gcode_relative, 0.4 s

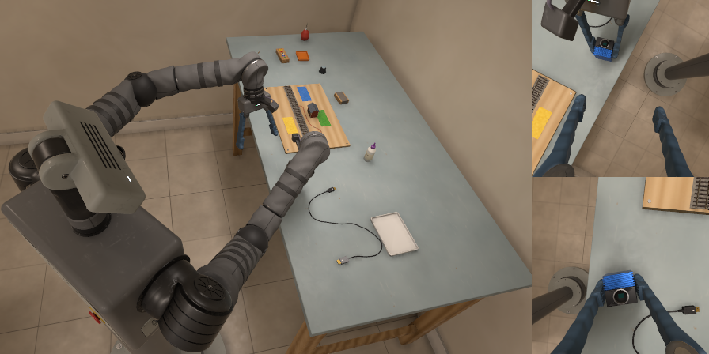R 642 -90 39, 10 24 -97, 92 -40 0, 48. L 630 69 157, -9 -24 -97, -94 34 0, 124. Camera -88 -428 1060, 53 32 -79, 61 -78 9

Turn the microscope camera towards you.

T1 G91 G1 X-0.1 Y1.8 Z-8.3 A-0.2 B0.1 C0.4 S76.4
